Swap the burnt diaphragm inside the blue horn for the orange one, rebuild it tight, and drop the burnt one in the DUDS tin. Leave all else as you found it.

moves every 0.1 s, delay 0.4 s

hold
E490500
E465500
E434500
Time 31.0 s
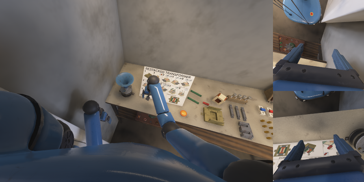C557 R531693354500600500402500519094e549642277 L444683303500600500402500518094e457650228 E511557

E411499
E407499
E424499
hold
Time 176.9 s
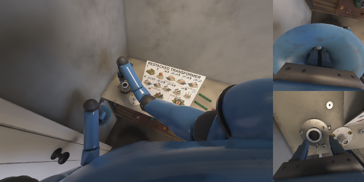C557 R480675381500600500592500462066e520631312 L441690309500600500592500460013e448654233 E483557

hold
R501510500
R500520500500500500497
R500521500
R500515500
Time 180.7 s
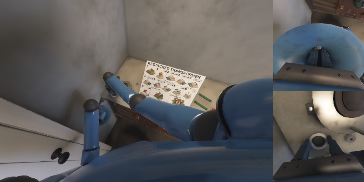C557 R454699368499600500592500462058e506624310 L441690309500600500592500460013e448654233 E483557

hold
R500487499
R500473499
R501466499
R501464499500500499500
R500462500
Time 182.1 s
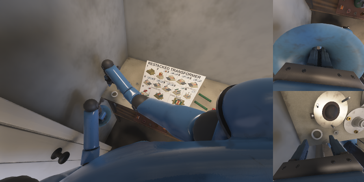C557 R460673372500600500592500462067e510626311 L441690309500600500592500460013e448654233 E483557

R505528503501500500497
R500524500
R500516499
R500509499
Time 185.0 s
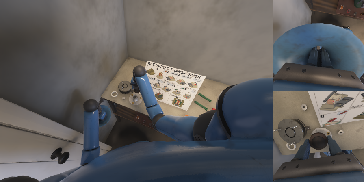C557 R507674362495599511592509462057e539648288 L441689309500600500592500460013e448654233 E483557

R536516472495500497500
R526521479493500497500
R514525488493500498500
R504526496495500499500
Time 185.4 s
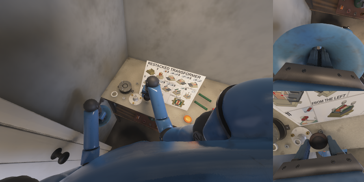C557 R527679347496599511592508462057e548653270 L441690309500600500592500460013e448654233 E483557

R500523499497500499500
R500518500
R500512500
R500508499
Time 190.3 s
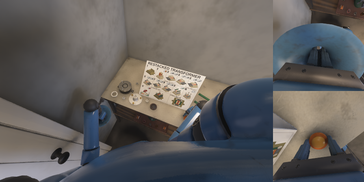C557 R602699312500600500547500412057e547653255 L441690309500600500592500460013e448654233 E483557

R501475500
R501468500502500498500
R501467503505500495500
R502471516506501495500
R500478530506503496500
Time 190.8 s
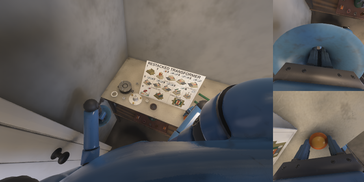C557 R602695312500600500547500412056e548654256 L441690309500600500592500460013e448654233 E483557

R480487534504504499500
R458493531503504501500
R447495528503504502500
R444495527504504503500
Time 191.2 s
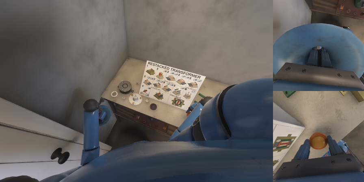C557 R603683315506600506547503412056e549654257 L441690309500600500592500460013e448654233 E483557

R443496527504504503500
R444496528504504504500
R445496529503504505500
R445496528501504505500
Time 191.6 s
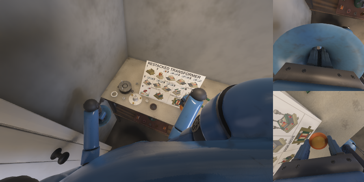C557 R588679329507599511541507409056e550654258 L441690309500600500592500460013e447654232 E483557

R444496528501503504500
R444495528502503504500
R444495528501504504500
R445495527498504504500
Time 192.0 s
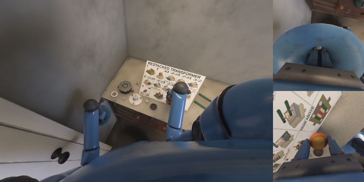C557 R564677341503599516535514407056e551654261 L441689309500600500592500460013e448654233 E483557

R445496527497504504500
R445496528497504503500
R445496527496504502500
R445495526495504501500
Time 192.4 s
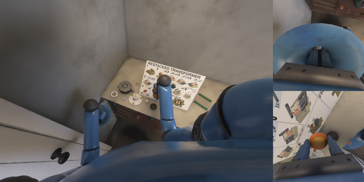C557 R539675353499599517529517406056e549653272 L441689309500600500592500460013e448654233 E483557

R446495526493504499500
R446496526492504498500
R447497526494504498500
R449499525496504499500
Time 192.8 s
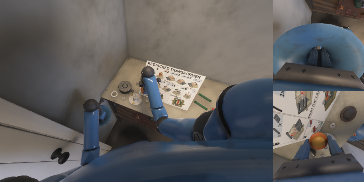C557 R515673365496599512523512403056e541648289 L441689309500600500592500460013e448654233 E483557

R459505521498504500500
R471512515
R485519508
R496522503
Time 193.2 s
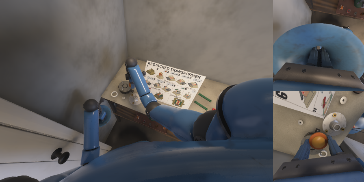C557 R492672376500600502517502401056e527636307 L441690309500600500592500460013e448654233 E483557

R501521501
R502517500
R501509500
hold
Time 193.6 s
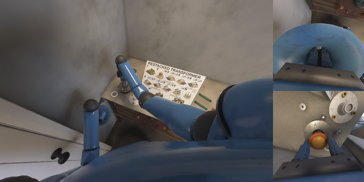C557 R478677383500600499514499401056e518627315 L441690309500600500592500460013e448654233 E483557

hold
hold
R501503500
R501507500
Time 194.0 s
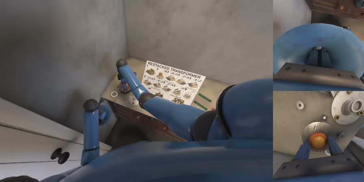C557 R478684383500600500514500401056e519628314 L441690309500600500592500460013e448654233 E483557

R500508499
R500506499
R500503500
hold
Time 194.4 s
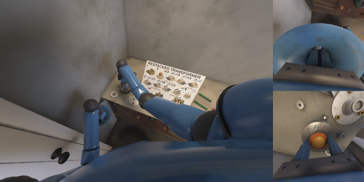C557 R478685383500600500514500401056e519628314 L441690309500600500592500460013e448654233 E483557

hold
hold
hold
hold
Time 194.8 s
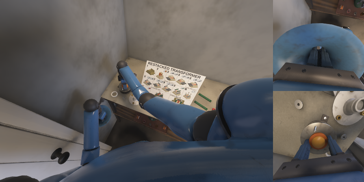C557 R478687383500600500514500401056e519628314 L441690309500600500592500460013e448654233 E483557

R500501500
hold
hold
hold
R500501500500500500509
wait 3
R500496500
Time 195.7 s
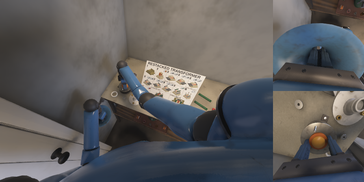C557 R478687383500600500514500401056e519628314 L441690309500600500592500460013e448654233 E483557

R500487499
R500478500
R500474500
R492475495
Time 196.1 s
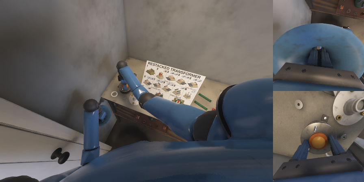C557 R478687383500600500514500401065e519628314 L441690309500600500592500460013e448654233 E483557

R477479486
R463486478
R454494473
R457503473
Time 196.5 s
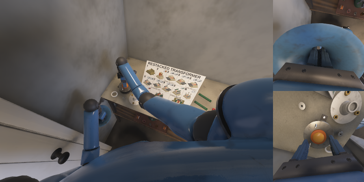C557 R478678383500600500513500401065e519628314 L441690309500600500592500460013e448654233 E483557

R466510479
R479517488
R492523495
R500527499
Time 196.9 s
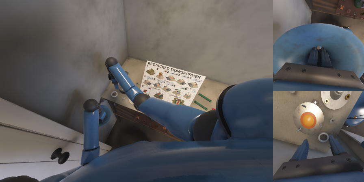C557 R461673373500600500514500401065e512626312 L441690309500600500592500460013e448654233 E483557

R501528500
R500526500
R500521500
R500514500
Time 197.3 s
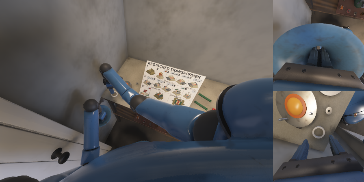C557 R454682368500600500514500401065e507625309 L441690309500600500592500460013e448654233 E483557

R500506500
hold
hold
R501507499
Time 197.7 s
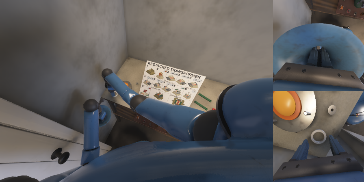C557 R454693369500600500514500401065e507625309 L441690309500600500592500460013e448654233 E483557

R501515499500500500497
R500516500
R500511500
R500506500
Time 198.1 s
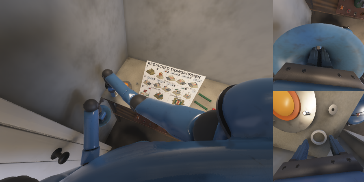C557 R454693369500600500514500401065e507625309 L441690309500600500592500460013e448654233 E483557

R500502500501500500497
hold
R500499499500500500497
hold
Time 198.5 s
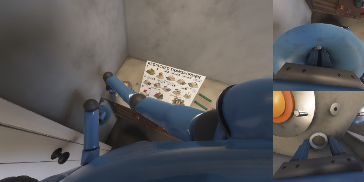C557 R454699368500600500514500401062e506623310 L441690309500600500592500460013e448654233 E483557

R500499500500500500497
hold
hold
hold
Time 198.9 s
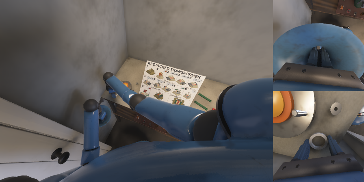C557 R454700368500600500514500401057e506624310 L441690309500600500592500460013e448654233 E483557

R501487500
R500474500
R500466500
R500463499
R500462499
R503464501
R515471509
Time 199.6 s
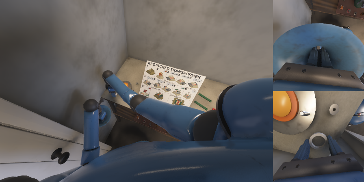C557 R454692368500600500514500401057e507625309 L441690309500600500592500460013e448654233 E483557

R530480518
R542490525
R547498528
R540507523500501499500
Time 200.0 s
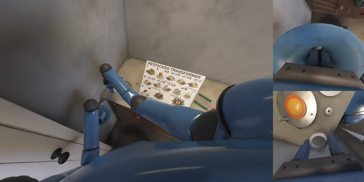C557 R454678369500600501514501401057e507626309 L441690309500600500592500460013e448654233 E483557

R528513516
R514515508
R504515502500500500500
R500512500
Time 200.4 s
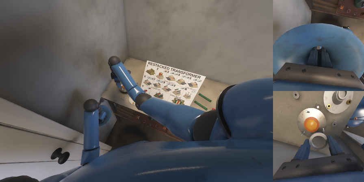C557 R473673380500600500513500401057e517627314 L441690309500600500592500460013e448654233 E483557

R500509500
R500504500
hold
hold
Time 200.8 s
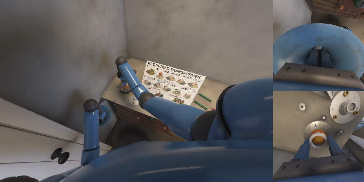C557 R478679383500600500513500401057e519628314 L441690309500600500592500460013e448654233 E483557

hold
hold
R500503500
R500507500
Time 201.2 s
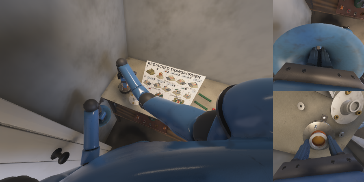C557 R478681383500600500513500401057e519628314 L441690309500600500592500460013e448654233 E483557

R500508500
R500506500
R500503499
R500501499
hold
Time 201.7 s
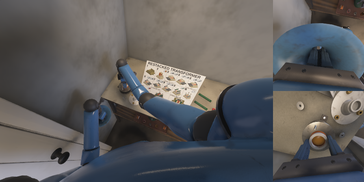C557 R478683383500600500513500401057e519628314 L441690309500600500592500460013e448654233 E483557

hold
R500500500500500500509
hold
hold
hold
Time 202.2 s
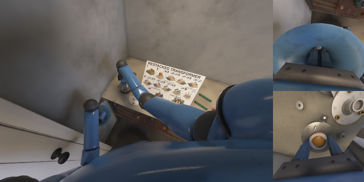C557 R478685383500600500513500401057e519628314 L441690309500600500592500460013e448654233 E483557

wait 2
R500496500
R500490500
R500483500
R500479499
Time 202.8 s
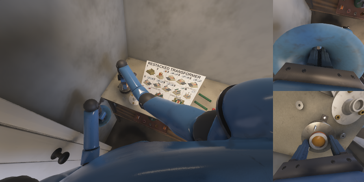C557 R478685383500600500513500401066e519628314 L441690309500600500592500460013e448654233 E483557

R505479493500506500497
R514482483500518500496
R524488473500531501500
R532495464502541502497
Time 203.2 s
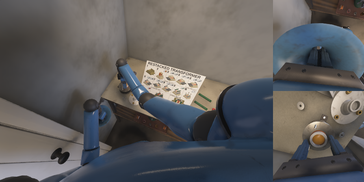C557 R478681383500600500513500401066e519628314 L441690309500600500592500460013e448654233 E483557

R535503460503545503500
R533510461503545504497
R527517468500537502500
R520525477495524499497
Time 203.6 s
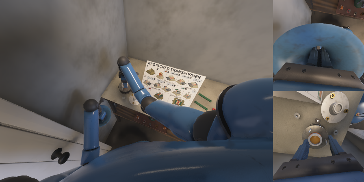C557 R484673376499600501487501401062e523634308 L441690309500600500592500460013e448654233 E483557

R512526485493514497500
R507521491496508498497
R503512496499504499500
R502504498500502500497
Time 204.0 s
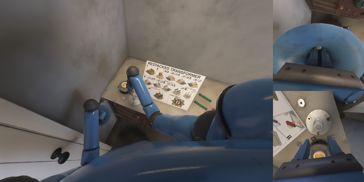C557 R497677361497600506431502428056e534646292 L441689309500600500592500460013e447654233 E483557

hold
hold
hold
hold
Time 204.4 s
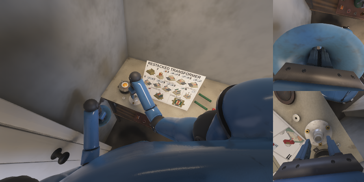C557 R501686356500600500421500439047e537648287 L441690309500600500592500460013e448653232 E483557

R500509500
R500518499
R500517499
R500511500
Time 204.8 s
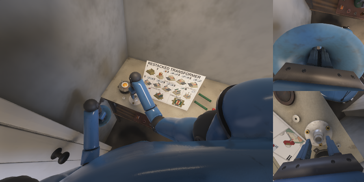C557 R501686356500600500421500439047e537648287 L441690309500600500592500460013e448654233 E483557

R500506500
R500504500
hold
hold
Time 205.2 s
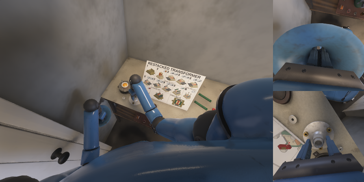C557 R501692356500600500421500439047e537649286 L441689309500600500592500460013e448654233 E483557

R500499500500500500460
R500500500500500500460
R500500500500500500460
hold
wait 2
